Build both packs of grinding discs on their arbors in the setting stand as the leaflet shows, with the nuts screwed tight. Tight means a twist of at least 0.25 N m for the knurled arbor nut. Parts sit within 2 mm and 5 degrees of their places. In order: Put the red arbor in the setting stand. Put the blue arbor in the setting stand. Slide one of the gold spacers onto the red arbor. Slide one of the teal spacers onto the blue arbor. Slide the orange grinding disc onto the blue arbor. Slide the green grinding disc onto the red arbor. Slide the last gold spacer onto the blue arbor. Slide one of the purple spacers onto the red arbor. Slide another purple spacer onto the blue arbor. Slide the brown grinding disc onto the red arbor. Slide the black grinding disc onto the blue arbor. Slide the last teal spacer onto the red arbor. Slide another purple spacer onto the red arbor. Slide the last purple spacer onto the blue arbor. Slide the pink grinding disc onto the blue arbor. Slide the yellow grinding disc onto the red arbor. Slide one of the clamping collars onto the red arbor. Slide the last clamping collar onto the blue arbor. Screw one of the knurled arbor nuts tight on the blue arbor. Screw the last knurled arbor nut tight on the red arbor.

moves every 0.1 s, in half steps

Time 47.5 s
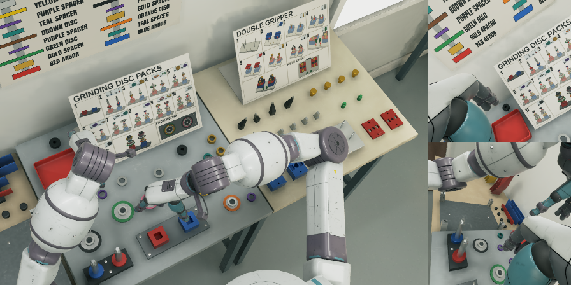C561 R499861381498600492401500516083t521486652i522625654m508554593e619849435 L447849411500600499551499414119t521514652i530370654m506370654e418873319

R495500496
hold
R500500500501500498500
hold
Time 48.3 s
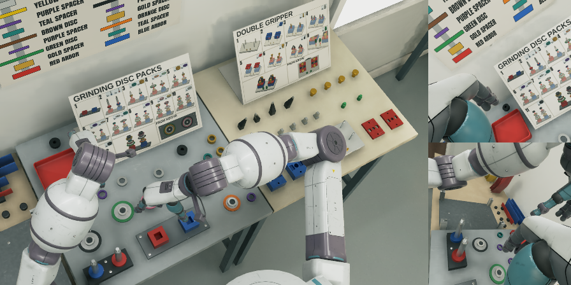C561 R498861381499600493401500516080t521487652i521621655m508554593e618848435 L447849411500600499551499414119t521514652i530370654m506370654e418873319

Rt500510501i500493499
Rt500511501i500493499
Rt500510500i500493499
Rt500510500i500492500
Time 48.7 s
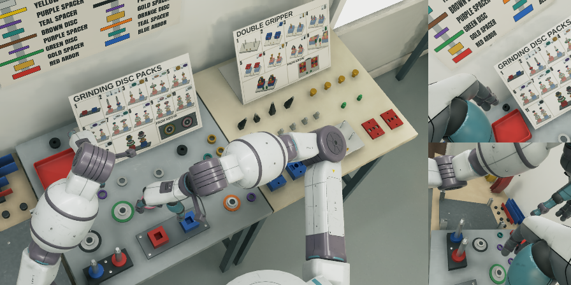C561 R498861381499600493401500516063t522500654i521612655m508554593e618848435 L447849411500600499551499414119t521514652i530370654m506370654e418873319

Rt500511500i500490496
Rt500509498i501490490
Rt500510492i502490485
Rt502510486i503491485
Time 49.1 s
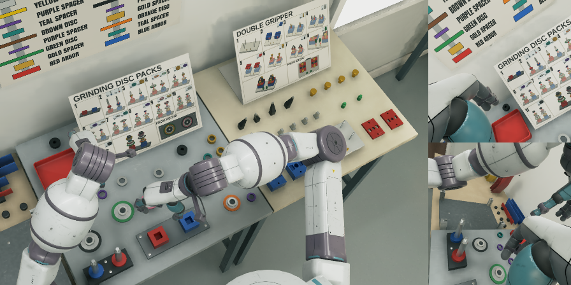C561 R498861381499600493401500516042t522513651i523597644m508554593e618848435 L447849411500600499551499414119t521514652i530370654m506370654e418873319

Rt502510482i502491490
Rt502507487i502491496
Rt500507493i500497499
Rt500504498i500497500
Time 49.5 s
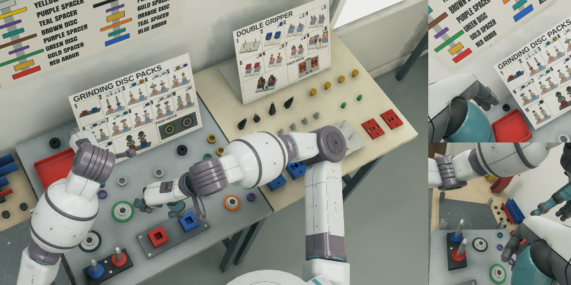C561 R498861381499600493401500516025t524525633i525586635m508554593e618848435 L447849411500600499551499414119t521514652i530370654m506370654e418873319

Ri500498500
Rt500501500
Rt500504500
Rt500501500
Rt501504499i501496499m500500498
Rt500501500i500500501m501500500
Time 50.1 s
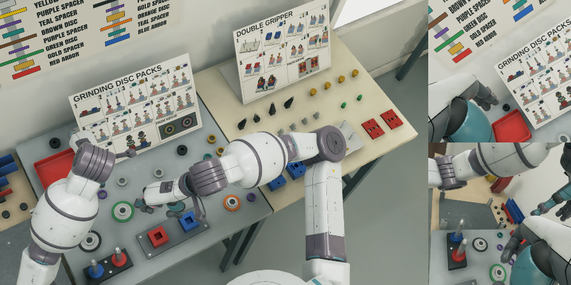C561 R498861381499600493401500516018t524530633i526583635m508554592e618848435 L447849411500600499551499414119t521514652i530370654m506370654e418873319

Ri500499500
Rt500501501i500502501m500500501
Ri500501500
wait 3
R497494497
R492484494
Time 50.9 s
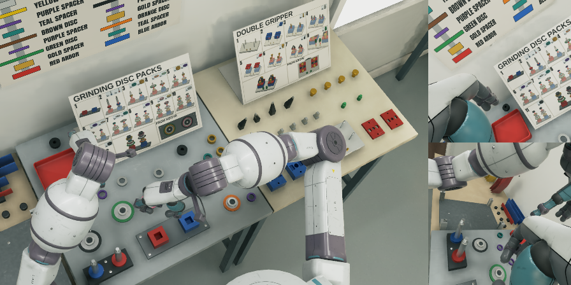C561 R498860381499600493401500516017t524531634i526584635m508554593e618848435 L447849412500600499551499414119t521514652i530370654m506370654e418873319

R476486483
R453500469
R433522458
R423540452e417498494
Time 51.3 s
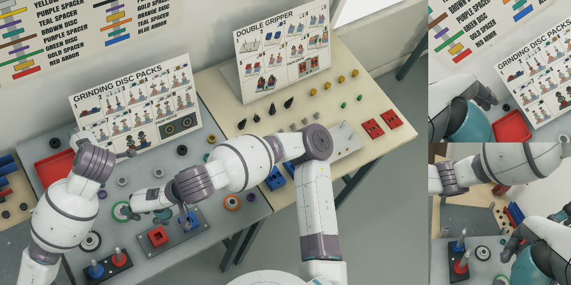C561 R488862374500600493401501516017t524531634i526584635m508554593e607846434 L447849411500600499551499414119t521514652i530370654m506370654e418873319

R421552448e418506492 Le502500501
R425560449500502503500e420514491
R435564457e430524491
R447566464e445528494
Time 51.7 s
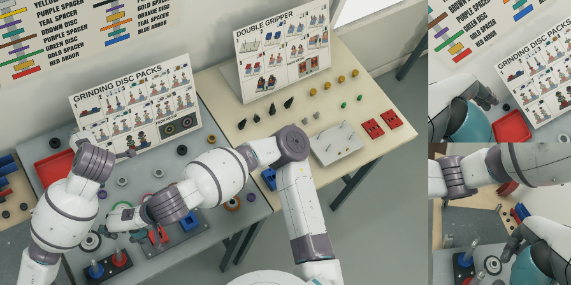C561 R473874364499600493401501517017t524531634i526584635m508554593e590848432 L447849411500600499551499414119t521514652i530370654m506370654e418873319

R462554477
R480544486
R493526496
hold
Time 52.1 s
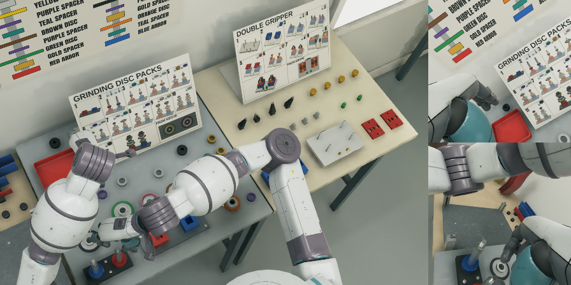C561 R469882361499600493401500517017t524531634i526584635m508554593e584852432 L447849412500600499551499414119t521514652i530370654m506370654e418873319

hold
hold
R500504500
R504516501
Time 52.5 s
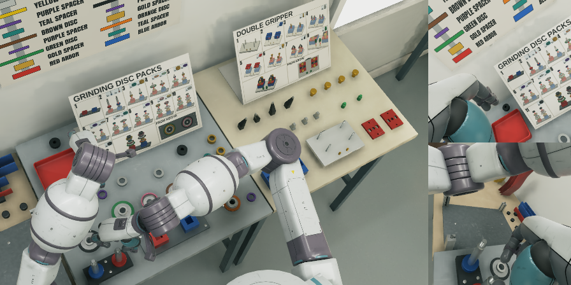C561 R469882361498600493401500517017t524531634i526584635m508554593e584853432 L447849411500600499551499414119t521514652i530370654m506370654e418873319

R507532501
R504546501
R502556501
R500552500e503526503
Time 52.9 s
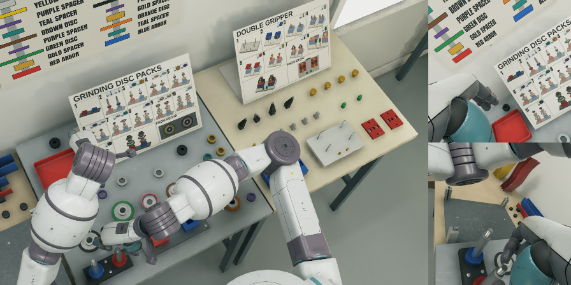C561 R470892361499600493401500517017t524531634i526584635m508554593e586858432 L447849411500600499551499414119t521514652i530370654m506370654e418873319

R500540500e507516504
R500522500e502512501
R500512500e502510501
R500506500
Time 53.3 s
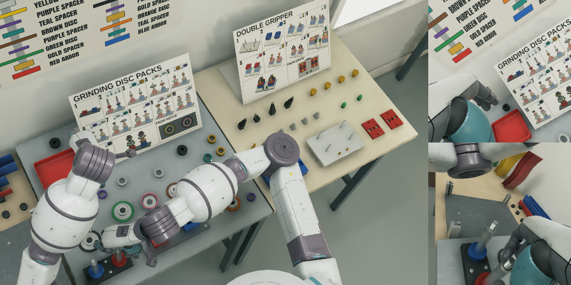C561 R470897361499600493401500517017t524531634i526584635m508554593e586861433 L447849411500600499551499414119t521514652i530370654m506370654e418874319

hold
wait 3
Li499500500m500508500
Li496500500m500532494
Li493500499m501561471
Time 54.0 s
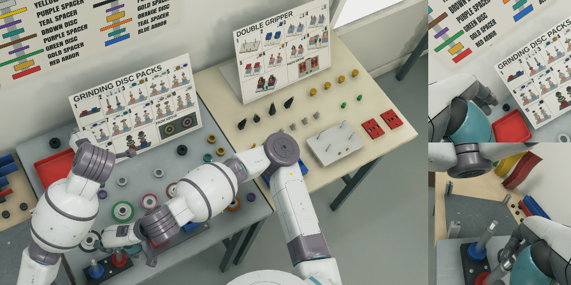C561 R470897362498600493401500517017t524531634i526584635m508554593e586861433 L447849411500600499551499414111t521514652i527371654m506393651e418873319

Li493500499m502563446
Lm502538453
hold
Lm501503491
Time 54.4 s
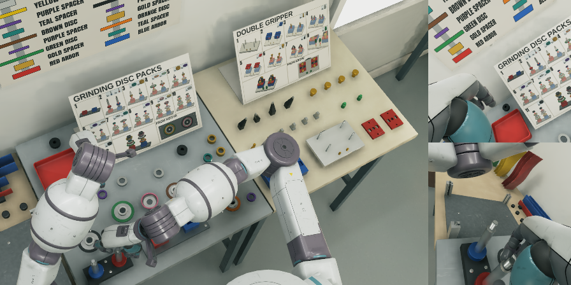C561 R470897362498600493401500517017t524531634i526584635m508554593e586861433 L447849411500600499551499414086t521514652i522371653m508444600e418873319

Lm501501493
hold
Lm500500497
hold
hold
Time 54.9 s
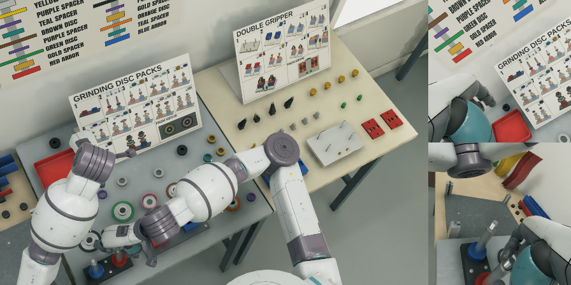C561 R470897362498600493401500517017t524531634i526584635m508554593e586861433 L447849411500600499551499414085t521514652i522371653m509445593e418873319

Le488476480
Le479454462
Le477444455
L501498498e478446454
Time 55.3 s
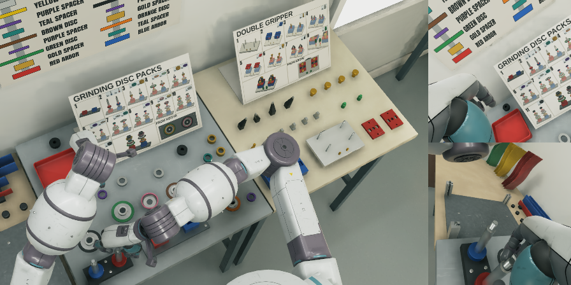C561 R470897361498600493401500517017t524531634i526584635m508554593e586861433 L447849411500600499551499414085t521514652i522371653m509445593e415866314

Le483442458
Le484446456
Le487444456
Le490444458
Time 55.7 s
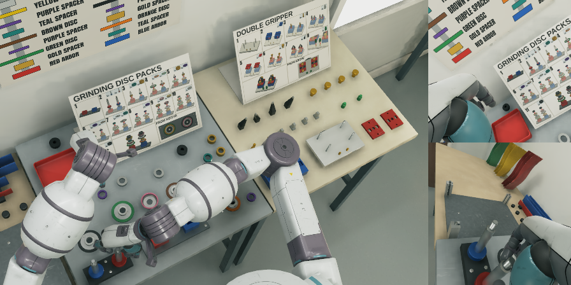C561 R470897362498600493401500517017t524531634i526584635m508554593e586861433 L447849412500600499551499414085t521514652i522371653m509445593e412854305

Re500498500 Le493442461
Le496446463
Le499442463
Le502440466
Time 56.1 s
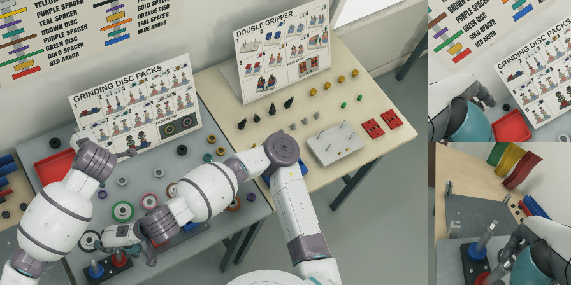C561 R470897362499600493401500517017t524531634i526584635m508554593e586861433 L447849412500600499551499414085t521514652i522371653m509445593e411842298

Le504444467
L501500498500502500500e506448471
Le508446471
Le509452476
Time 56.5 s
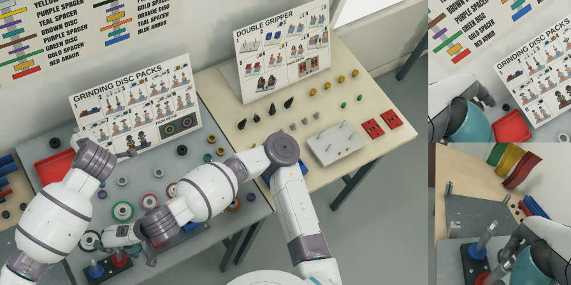C561 R470897361498600493401500517017t524531634i526584635m508554593e586861433 L447849411500600498551499414085t521514652i522371653m509445593e413831291

hold
R500500500
hold
hold
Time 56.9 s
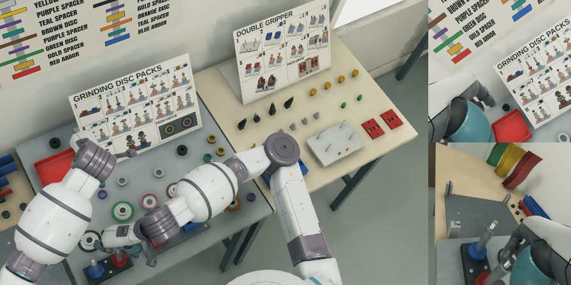C561 R470897362498600493401500517017t524531634i526584635m508554593e586861433 L447849411500600499551499414085t521514652i522371653m509445593e413828290

hold
L500500500
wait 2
Rt500502500i500498500 Lt500498501i500509502
R500500500500498500500t500505500i501495500 Lt500495501i500512502
Lt500492501i500514501
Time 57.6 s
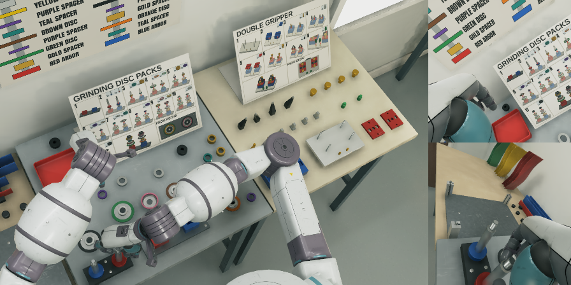C561 R470897361499600493401500516013t524534634i526581635m508554593e586861433 L447849411500600499551499414078t522511652i522381655m509445593e413828290

Ri501495500 Lt500489501i500511500
Rt500502500i500495500 Lt500488501i500510500
Ri500495500 Li500510498
Rt500502500i499500500 Lt499495499i500511493
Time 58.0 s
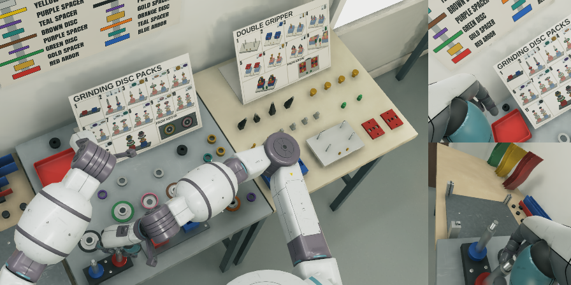C561 R470897362499600493401500516007t524537634i526576636m508554593e586861433 L447849411500600499551499414057t522498654i522396653m509445593e413828290

Rt500503500 Lt500494499i502510487
Rt500504500 Lt500491500i503509484
Rt500504500 L500498500t500492497i502509488
Rt500504500 L495490493500506500500t501491491i502509494
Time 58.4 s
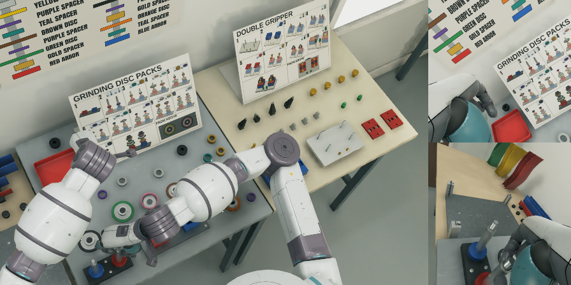C561 R470897361499600493401500516005t525541634i526578636m508554593e586861433 L447849411500600499550499414040t522488652i525409636m509445593e413828290

Rt500505497i501493497m500500498 L490484484500516500500t502489484i500503499
R500496500t501510494i503487494m500499496 L481488461501526498500t502489483i500503500
R498492499500502500500t502515491i504482491 L473502439500532497500t501490488i500503500
R498480499m500500496 L471516422501536496500t500491495e474540409
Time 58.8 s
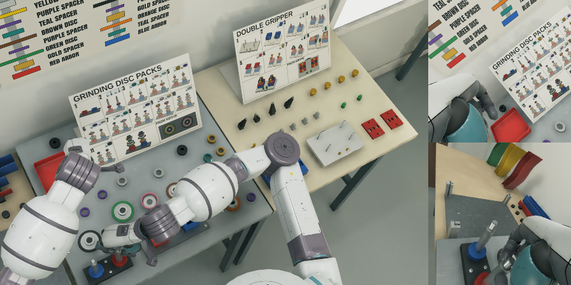C561 R470896362498600493401500517002t525542633i528576635m508553589e586861433 L443848402501600499533499406024t524474634i525414635m509445593e410832281

R500470497t502516492i502483491m500500496 L475526414501538496500t500501502i501503499m500500499
R501460498m500500496 L484534409498538496500t500497500i501507497m500500496
R504456501m500500496 L492542408498538496500t500503499i500500501m500501500
R512446510m500500496 L500548409498538496500t500498498i499498501m500500501
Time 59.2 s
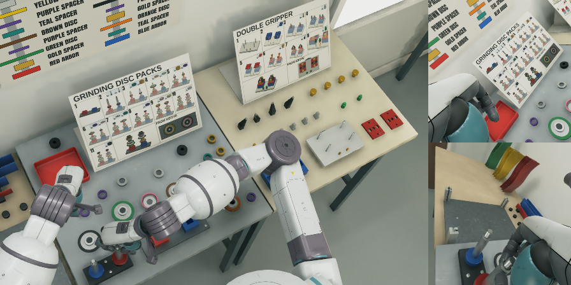C561 R470890361498600493401499517002t524542633i526576635m508554585e586857432 L440854386502600499509499400019t524472634i526419634m509446591e406842261

R528444520 L505552409498538496500t500498499i499497501e496546404
R553452536499500502500m501500497 L515554409499538494500t501493498i501505498m500500498e502542409
R577464551500500503500e598494516 L524556411498538496500t500499500i500499500m500500501e506540414
R590478561500500503500m500501498e615506514 L532558417498538496500t500499500i500499500m500500501e509538422
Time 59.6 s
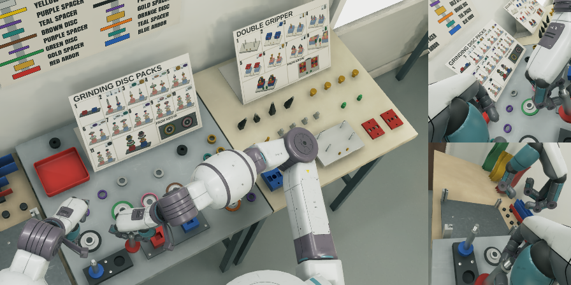C561 R482880370496600493401498517002t524542633i526576635m509554580e598854435 L444867365504600499479499402016t524468633i526417635m509446592e406851242

R590488561e619514510 L537562424497538495500e514534429
R579508555499498502500m500502498e608524504 L537562432497536495500i500499500
R564520545e595526501 L533560444498532496500
R543528530500500500500 L524550465498524496500
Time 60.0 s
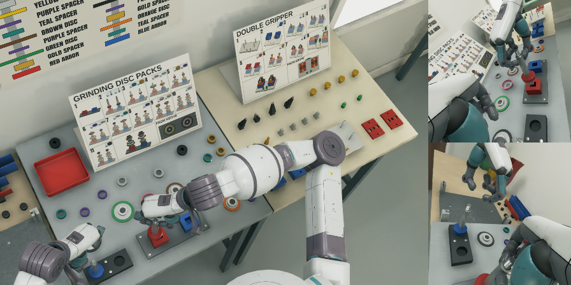C561 R497882381495600493401496516003t524542633i526576635m509556578e621859436 L451879353505600498456500410017t524468633i526416635m509446593e409857229

R521526515 L512538482498516496500
R506516505 L505520494497510497500
hold
hold
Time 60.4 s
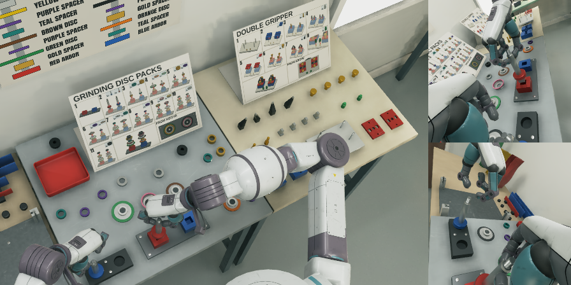C561 R499885382495600493401496516003t524542633i526576635m509556578e625861436 L452882351506600496451500413017t524468633i526416635m509446593e409859228

L501500498
hold
hold
R500498500 L500502500
R500500500 L498508499
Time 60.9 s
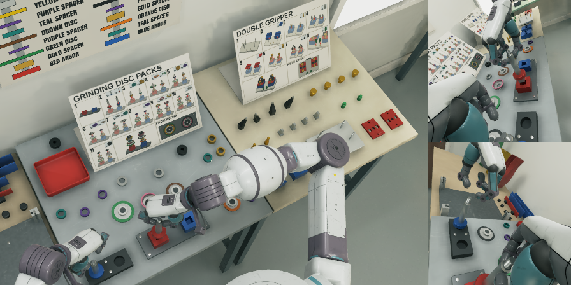C561 R499885382495600493401496516003t524542633i526576635m509556578e625861436 L452883351506600496451499413017t524468633i526416635m509446593e409859228

R500502500 L500510497
R500502500502502501500 L500512497
R500502500 L498512499
R501502498502502501500 L498512499
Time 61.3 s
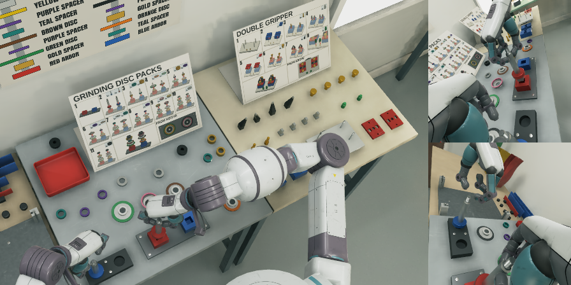C561 R499886382494600494402495517003t524542633i526576635m509556578e625862436 L452885351506600496451500413017t524468633i526416635m509446593e409860227

R501502498 L500512497
R500504500 L501512498
R500508500 L500510500
R500510500 L500508500
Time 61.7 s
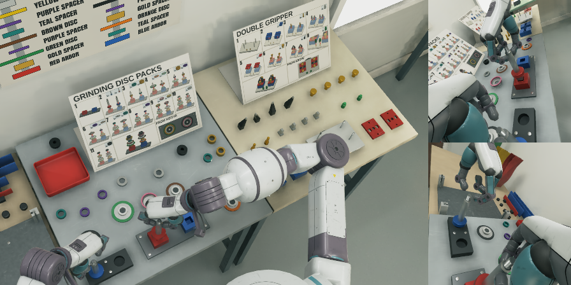C561 R499888382494600495402495517003t524542633i526576635m509556578e626863436 L452887351506600496451499413017t524468633i526416635m509446593e409860226

R500510500 L500510500
R500510500 L501510498
R500510500 L501510498
R500508500 L500510500
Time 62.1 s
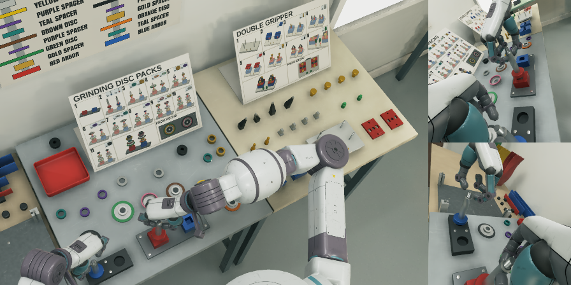C561 R499890382494600495402495518003t524542633i526576635m509556578e626864436 L452889351506600496451499413017t524468633i526416635m509446593e409861226

R500508500 L500510500
R501510498 L500510500
R501510498 L501510498
R500508500 L501510498
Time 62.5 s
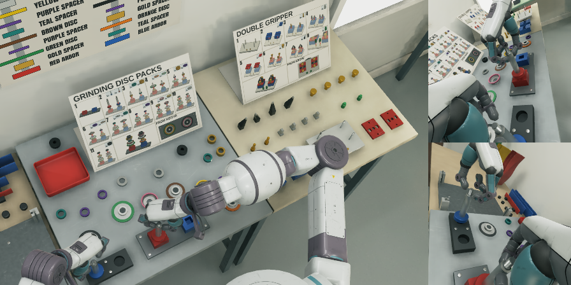C561 R499893382494600495402495518003t524542633i526576635m509556578e626866436 L452892351506600496451499413017t524468633i526416635m509446593e410861225

R500508500 L500508500
R500506500 L500510500
L500512500
L500512500
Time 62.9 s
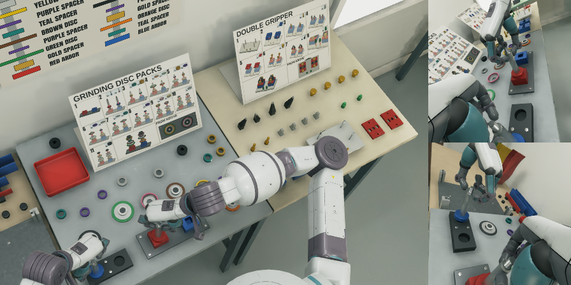C561 R499894382494600495402495518003t524542633i526576635m509556578e626867436 L452894351506600496451499413017t524468633i526416635m509446593e410862225

L500512500
L500512500
L500512500
L500510500
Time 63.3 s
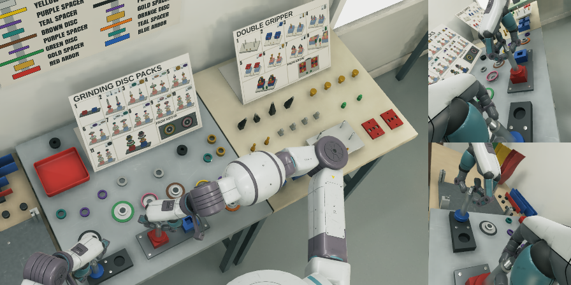C561 R499894382494600495402495518003t524542633i526576635m509556578e626867436 L452896351506600496451499413017t524468633i526416635m509446593e410862224

L500508500
L500506500
hold
hold
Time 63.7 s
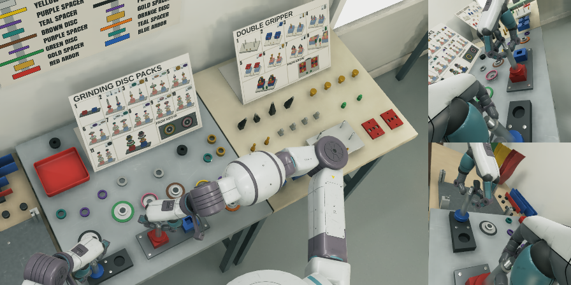C561 R499894382494600495402495518003t524542633i526576635m509556578e626867436 L452898351506600496451499413017t524468633i526416635m509446593e410863224

hold
R500502500t502509496i502490495 L500500500501498498500t500497500i500503500
Rt500501500i500499500 Lt500495500i500504500
Rt500499500i500501500 L500500500500498500500i500504500
Li500504500
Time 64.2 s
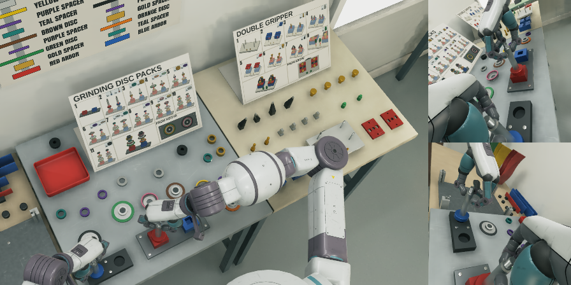C561 R499894382494600495402495517005t524541633i526577636m509556578e626867436 L452898351507600496452500412012t524464633i526419635m509446593e410863224

R500500500t500499500 Li500504500
R503496503t500499500i500501500 Lt500499500i501504500
R507486514t500495501i499504500e518488500 Lt500498500i501504500
R515476533497500500500t500490500i499508499m500499506 Lt500497500i500499500
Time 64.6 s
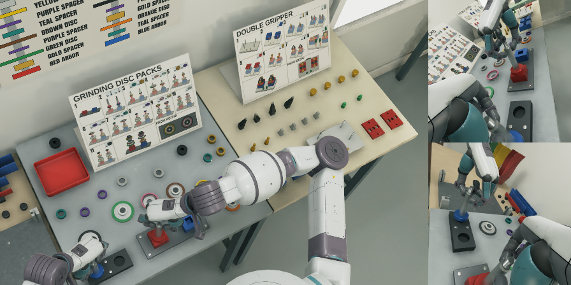C561 R499893383494600495402495517008t524539633i526580636m509556578e627866436 L452898351507600496452500412008t524463633i527423635m509446593e410863224

R527478558t500489501i499511499m500498509 Lt500497500
R536488582496500499500t500492501i499507500m499499510 Lt500499499i500503499
R543500595496500499500t500496500m499500507 Lt501493497i502511496m500500497
R546508602496500499500m500500505e579516482 Lt502487494i503516493m500501496
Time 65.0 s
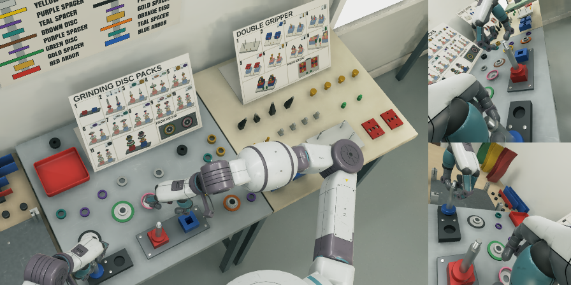C561 R506890398494600492402496518023t524528634i525589635m508554589e640867433 L452898351507600496452500412005t524461633i527425635m509446592e410863224

R546512602496500499500m500500503e571512480 L500496500t502484492i503515492m500501496
R545514599m500500502e565514481 L500490500500502500500t502483492i503516492m500500496
R545516599497500500500e555512480 L500480500m500500496
R547518601497500500500e549512481 L500472500m500500496
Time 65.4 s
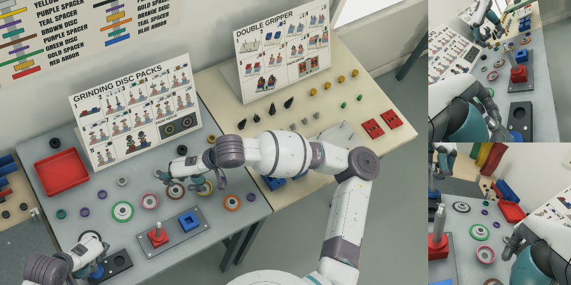C561 R515894419495599489402497518023t524528633i525589635m508554592e654870429 L452896351507600496451500413003t524459633i529425635m509446587e410862224

R547518601497500500500e540512483 L500460500m500500496
R545524599497500497500e531514487 L502452501
R545524599e525512489 L507446516m500500496
R545524599498500499500e525510489 L516446537
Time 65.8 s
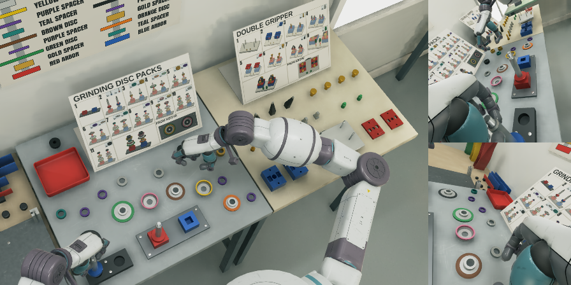C561 R525898440495599487402498517023t524528633i525589635m508554592e662873426 L453887352507600497452500413003t524459632i529425636m509446582e409860227

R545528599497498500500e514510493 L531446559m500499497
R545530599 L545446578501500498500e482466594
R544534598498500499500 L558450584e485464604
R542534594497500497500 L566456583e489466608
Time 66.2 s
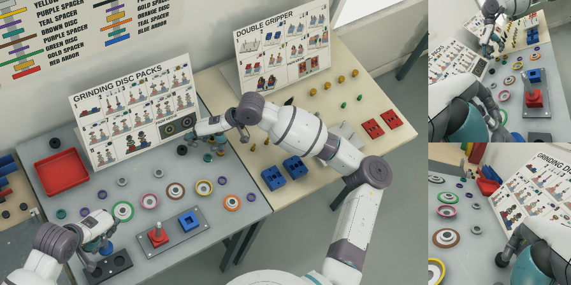C561 R534904461496599485401498517023t524528633i525589635m508554592e664875425 L461877367507600497451501413003t524459632i529425636m509445580e405854246

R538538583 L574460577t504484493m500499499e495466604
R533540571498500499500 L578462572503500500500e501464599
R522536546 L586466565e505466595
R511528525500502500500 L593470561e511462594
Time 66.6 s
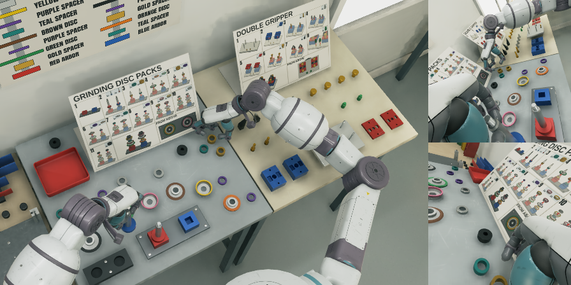C561 R540911475497598483401499516023t524528633i525589635m508554592e663878425 L475870380507600497451501413004t524459633i529425636m509444579e405847268

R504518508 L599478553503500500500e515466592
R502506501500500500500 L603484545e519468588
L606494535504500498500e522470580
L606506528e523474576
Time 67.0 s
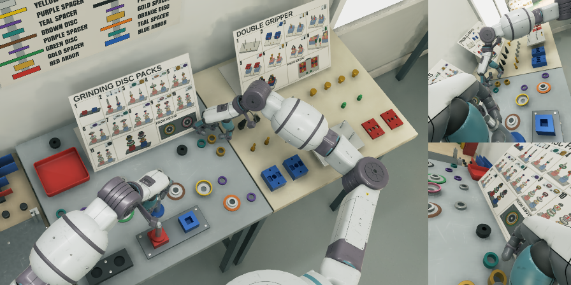C561 R541914477497598482401500517023t524528633i525589635m508554592e663879425 L495867392507600497451501413004t524459633i529425636m509444579e409839287

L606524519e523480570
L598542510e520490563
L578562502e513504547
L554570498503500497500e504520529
